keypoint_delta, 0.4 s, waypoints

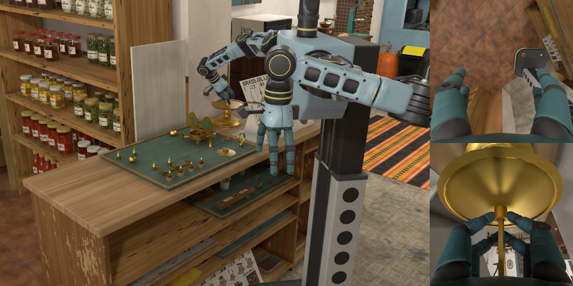R 82 627 2163, 54 79 29, -46 -2 89, 14, tips 18 -16 130, 19 14 130, -19 5 126, -19 -5 126. L 142 415 956, 0 100 0, -16 0 99, 112, tips 19 66 131, 19 -66 131, -19 -66 131, -19 66 131. Base. Camera 751, 1 37 93, 100 -1 0

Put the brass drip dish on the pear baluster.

R500501499493500512505501487t500527486i500460470m500472480r500527479 L500500500500500500500500500 B500500500
